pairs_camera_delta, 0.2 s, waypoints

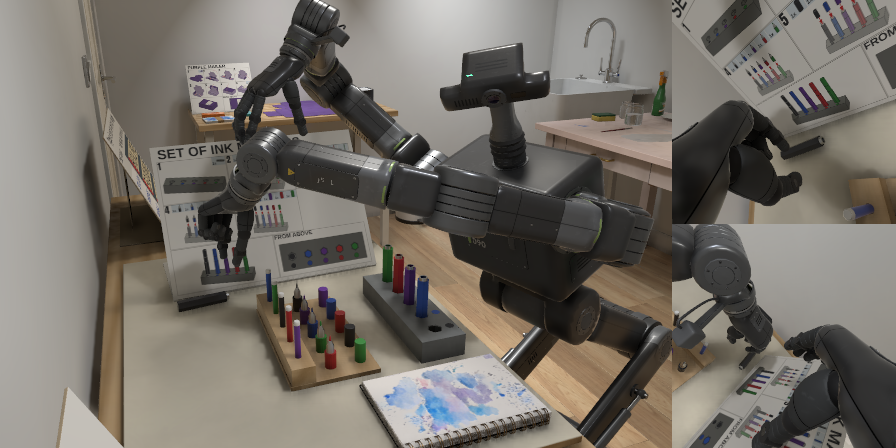R -110 -164 1078, 2 94 35, -81 21 -54, 96, tips 15 -12 123, 21 106 124, 4 106 125, -13 107 122, -28 104 102. L -187 55 1043, -10 96 24, 66 25 -71, 15, tips 15 -26 125, 15 -68 126, 6 -44 74, -10 -40 66, -22 -39 60. Base. Camera 536, -2 -94 -35

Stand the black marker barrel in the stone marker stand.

R: position x=+0 y=+0 z=+0 rotation rx=+0.1 ry=+0.0 rz=+0.0 | L: position x=-11 y=+4 z=+6 rotation rx=-1.7 ry=+1.0 rz=+2.5 grip=-1 thumb thumb_x=+0 thumb_y=+0 thumb_z=+0 index index_x=+0 index_y=+0 index_z=+0 middle middle_x=+0 middle_y=+0 middle_z=-1 ring ring_x=+0 ring_y=+0 ring_z=+0 little little_x=+0 little_y=+0 little_z=+0 | base forward=+0 left=+0 turn_left=+0.0
